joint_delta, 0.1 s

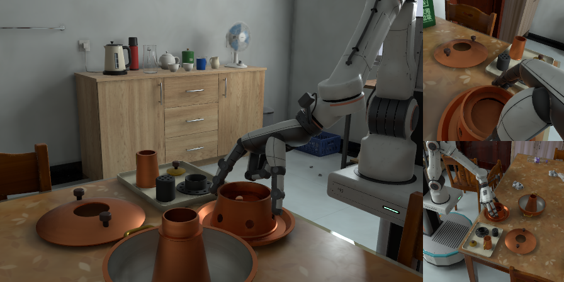R joints -16 3 129 -78 50 136, 600 13 828, 44 11 -89, 26 -97 1, 136, tips 22 -12 176, 34 145 178, 9 147 178, -14 59 85, -31 57 77. Torso joints 357. Base. Camera 1149 654 1181, -56 -79 -26, -82 58 1

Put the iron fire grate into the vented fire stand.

R500482495519512466500t500498500i500502500m500500500r500500505l500500504 B500500500
